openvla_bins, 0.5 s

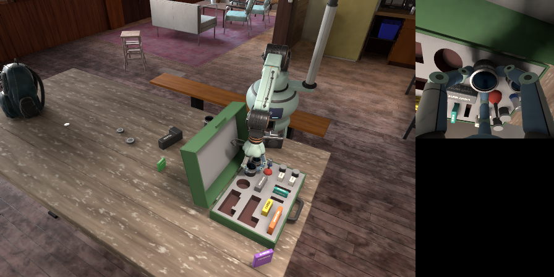R 194 128 1223, -3 81 59, 72 -39 57, 45, tips 0 -30 147, 25 15 146, -27 15 147. Base. Camera 921, 1 -80 -60

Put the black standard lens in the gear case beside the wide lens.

128 136 134 128 128 128 53 128 128 128 128 128 128 128 128 128 128 128 128
